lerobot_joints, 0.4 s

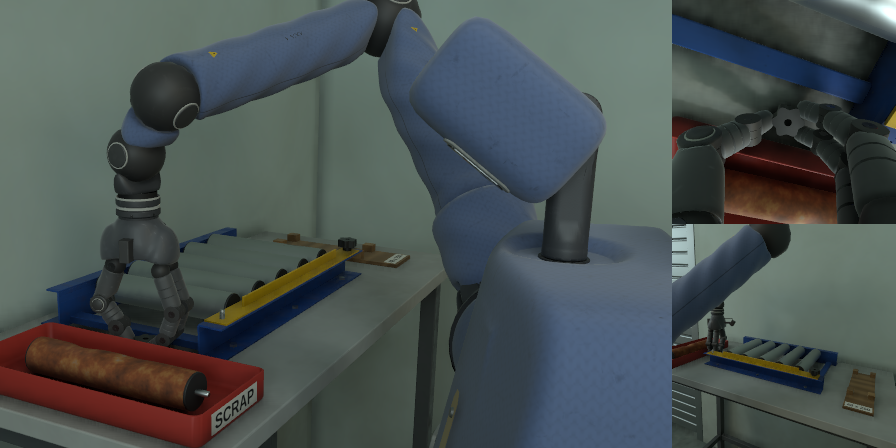R joints -29 139 45 126 -66 34 -19, 592 -267 27, 0 0 -100, -100 -4 0, 23, tips 0 -23 175, 15 23 177, -15 22 177. Torso joints 367. Base. Camera 118 646 416, 20 -96 -21, -98 -22 3
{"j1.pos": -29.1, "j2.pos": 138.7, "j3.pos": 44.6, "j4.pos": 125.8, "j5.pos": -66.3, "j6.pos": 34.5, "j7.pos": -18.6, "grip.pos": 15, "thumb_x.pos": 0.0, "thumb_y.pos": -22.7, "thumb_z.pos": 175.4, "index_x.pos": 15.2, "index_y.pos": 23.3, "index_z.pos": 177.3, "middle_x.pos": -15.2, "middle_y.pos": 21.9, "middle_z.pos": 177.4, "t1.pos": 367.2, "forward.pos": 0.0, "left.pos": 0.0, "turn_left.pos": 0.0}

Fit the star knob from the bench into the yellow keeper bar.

{"j1.pos": -25.5, "j2.pos": 139.3, "j3.pos": 44.5, "j4.pos": 124.2, "j5.pos": -67.7, "j6.pos": 38.5, "j7.pos": -24.3, "grip.pos": 5, "thumb_x.pos": 0.0, "thumb_y.pos": 0.1, "thumb_z.pos": 165.4, "index_x.pos": 15.2, "index_y.pos": 4.4, "index_z.pos": 170.4, "middle_x.pos": -15.2, "middle_y.pos": 2.2, "middle_z.pos": 170.5, "t1.pos": 367.3, "forward.pos": 0.0, "left.pos": 0.0, "turn_left.pos": 0.0}
